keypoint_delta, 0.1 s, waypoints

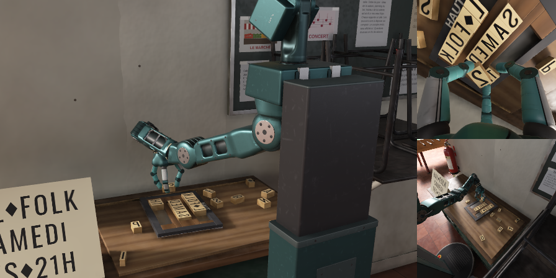R -148 644 1580, 10 99 4, -86 11 -50, 49, tips 0 -35 152, 25 15 151, -30 17 153. Base. Camera 765, 0 28 96, 100 -1 0

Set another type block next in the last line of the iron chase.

R463491477490502484536493470t500505499i500500500m506496498 B500500500
